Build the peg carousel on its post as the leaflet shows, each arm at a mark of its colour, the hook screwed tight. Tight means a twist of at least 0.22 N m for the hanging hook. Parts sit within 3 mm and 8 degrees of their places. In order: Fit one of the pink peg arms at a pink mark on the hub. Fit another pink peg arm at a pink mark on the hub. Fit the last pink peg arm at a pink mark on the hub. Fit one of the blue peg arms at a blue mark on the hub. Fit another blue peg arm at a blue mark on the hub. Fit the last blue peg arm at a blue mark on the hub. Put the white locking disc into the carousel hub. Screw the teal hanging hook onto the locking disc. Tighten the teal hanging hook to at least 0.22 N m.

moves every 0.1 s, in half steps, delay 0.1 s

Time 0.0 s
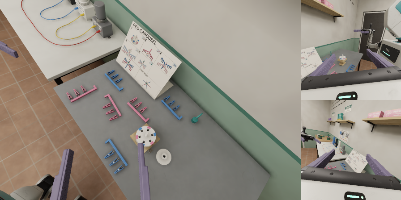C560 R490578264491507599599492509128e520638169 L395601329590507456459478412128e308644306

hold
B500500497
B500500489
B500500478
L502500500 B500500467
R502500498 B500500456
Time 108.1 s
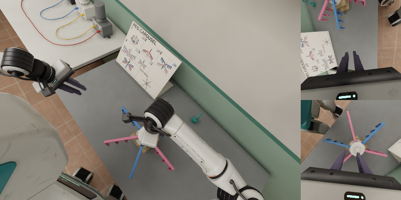C560 R520652288501600501524499597046e573602238 L446648339534590526432543440019e350604317

hold
hold
B500500501
B500500509
B500500523
R498500502 L498500500 B500500539
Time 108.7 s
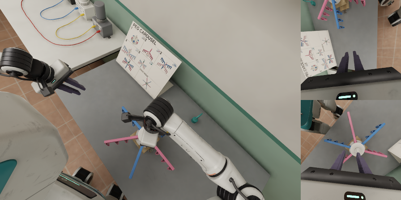C560 R519652289501600500522500598046e573602239 L444648339534590526433543439019e349604316

B500500553
L498500500 B500500563
R498500500 L498500500 B500500567
B500500567
B500500562
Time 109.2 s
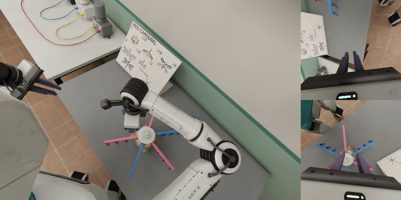C560 R501652304501600500500500600046e566602265 L417648336527590533448543426019e331604295

B500500553
R502500500 B500500540
L502500500 B500500524
hold
R504500499 L504500499
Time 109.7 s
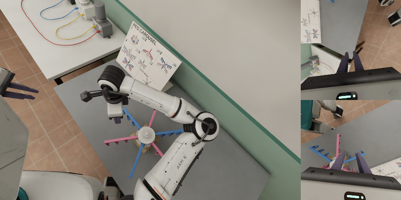C560 R487652312501600500485500599046e556602286 L399648330522590537460543419019e319604273

hold
hold
hold
R523504503500496500508
R550510509500492500500
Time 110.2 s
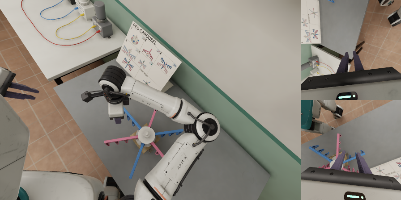C560 R490652312501600500484500599046e557602285 L400648330522590537460543419019e319604274

R577516514500486500500
R595520519500482500500
R606520520500482500500
R610520519500482500500
R610522519500480498500
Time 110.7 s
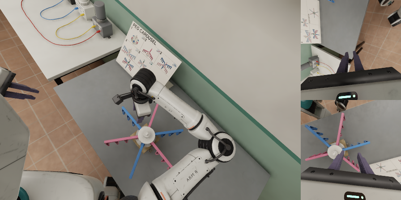C560 R512657316500600500471500596054e568607273 L400648330522590537460543419019e319604274

R608522520500480498500
R608522520500482498500
R608520520500482500500e518502457
R608520520500480500500
R608520522502480498500
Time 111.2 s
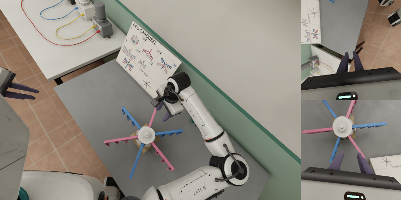C560 R545663322499600500452500588054e577611256 L400648330522590537460543419019e319604274

R608522522502480498500
R608522520502480498500
R608520520502480498500
R608520522500480498500
R606522522500480500500
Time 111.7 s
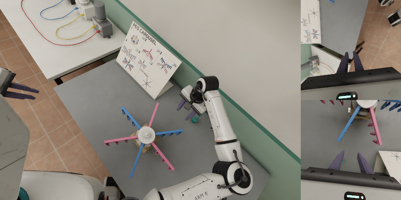C560 R575669327499600500437500578054e579613253 L400648330522590537460543419019e319604274

R606522522502482498500
R604522522502482498500
R596524521502482498500
R571526517502486498500
R542526510502492498500
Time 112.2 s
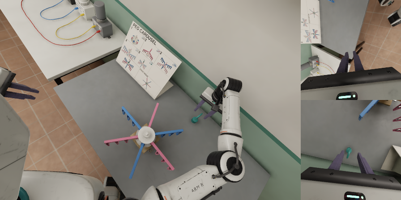C560 R601676331499600500425499567054e575614261 L400648330522590537460543419019e319604274

R517516508
hold
hold
R500500500500500498500
R500500500
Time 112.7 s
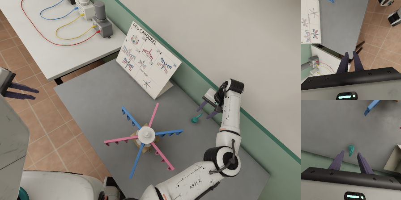C560 R603678332500600500424500565054e575615263 L400648330522590537460543419019e319604274

hold
hold
R498526502
R498556502500498500500
R498578502e499516506
R499588504e494524513
